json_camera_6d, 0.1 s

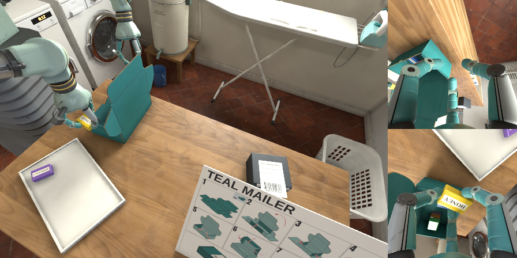R -346 -25 634, -5 59 81, -85 -45 28, 40, tips 0 -28 146, 24 14 146, -25 13 146. L -253 -288 827, 6 83 55, 31 -54 78, 39, tips 0 27 147, 23 -14 146, -24 -13 146. Base. Camera 1466, 5 -58 -81
{"right": {"position": [-0.346, -0.025, 0.634], "rotation": [-0.522, 0.675, -0.522, -0.852, -0.446, 0.275], "gripper": 0.040, "thumb": [0.000, -0.028, 0.146], "index": [0.024, 0.014, 0.146], "middle": [-0.025, 0.013, 0.146]}, "left": {"position": [-0.253, -0.288, 0.827], "rotation": [-0.947, -0.125, 0.295, 0.315, -0.541, 0.780], "gripper": 0.039, "thumb": [0.000, 0.027, 0.147], "index": [0.023, -0.014, 0.146], "middle": [-0.024, -0.013, 0.146]}, "base": [0.000, 0.000, 0.000]}

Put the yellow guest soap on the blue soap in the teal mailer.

{"right": {"position": [-0.328, -0.080, 0.678], "rotation": [-0.438, 0.717, -0.542, -0.898, -0.383, 0.218], "gripper": 0.025, "thumb": [0.000, -0.017, 0.141], "index": [0.009, 0.005, 0.139], "middle": [-0.009, 0.005, 0.139]}, "left": {"position": [-0.253, -0.288, 0.827], "rotation": [-0.947, -0.125, 0.296, 0.315, -0.540, 0.781], "gripper": 0.039, "thumb": [0.000, 0.028, 0.146], "index": [0.024, -0.014, 0.146], "middle": [-0.023, -0.013, 0.146]}, "base": [0.000, 0.000, 0.000]}
